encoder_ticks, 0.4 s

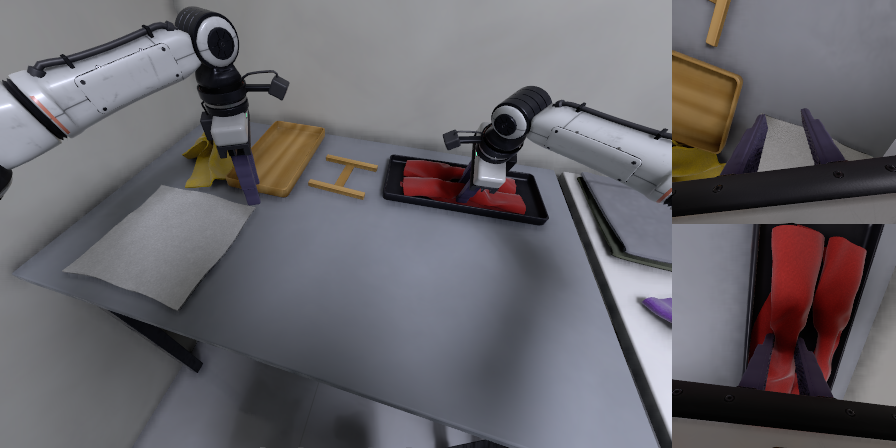R joints 79 41 -82 74 65 -74 -41, 650 -307 27, 36 -9 -93, 90 -22 38, 30. L joints 90 25 -82 69 87 -97 -35, 571 167 103, 0 0 -100, -98 -22 0, 50. Torso joints 279. Base. Head 0 48. Camera 149 0 466, 67 0 -74, 0 -100 0
2946,2513,1114,2891,2790,1212,1584,30,3067,2336,1119,2827,3033,942,1655,50,279,0,0,2048,2047,2595

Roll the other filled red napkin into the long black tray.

2952,2517,1118,2900,2792,1200,1586,30,3067,2336,1119,2828,3033,942,1656,50,279,0,0,2048,2047,2595
